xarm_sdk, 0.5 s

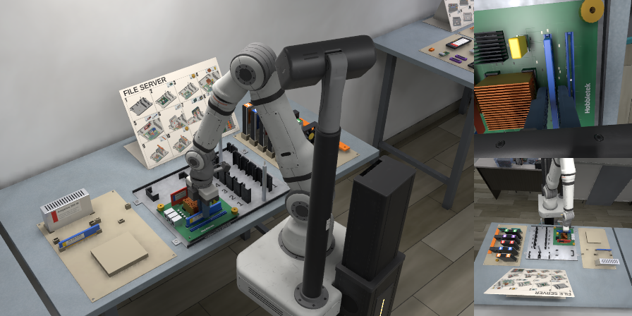R 391 105 36, 0 0 -100, -99 12 0, 12. Base. Camera -610 945 1208, 57 -57 -59, -71 -70 -1
arm.set_servo_cartesian([391.2, 104.5, 36.1, 179.8, 0.0, -97.1])
arm.set_gripper_position(94)
base.move(0.0, 0.0, 0.0)

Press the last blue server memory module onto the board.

arm.set_servo_cartesian([408.2, 131.8, 74.9, 179.8, -0.1, -97.0])
base.move(0.1, 0.0, 0.0)
